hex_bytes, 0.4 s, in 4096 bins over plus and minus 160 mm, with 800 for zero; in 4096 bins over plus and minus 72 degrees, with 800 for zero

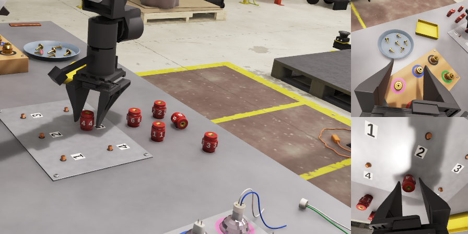R -126 430 916, 0 100 1, -94 0 34, 46. L -430 345 1326, 78 62 -9, -11 -2 -99, 75. Camera 454, 5 40 91, 99 -12 0

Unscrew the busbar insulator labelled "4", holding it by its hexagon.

7FF7F881D80480CDAF63C800800800800800800000
